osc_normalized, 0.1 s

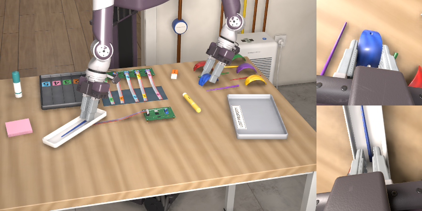R 169 -663 24, -5 -39 -92, -99 12 0, 16. L 404 -210 25, -23 -44 -86, -88 47 -1, 39. Camera 1037 -1776 879, -41 76 -50, 88 48 1

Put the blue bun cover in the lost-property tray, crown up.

[0.000, 0.000, 0.000, 0.000, 0.000, 0.000, 0.55, 0.000, 0.000, 0.000, 0.000, 0.000, 0.000, 0.38]
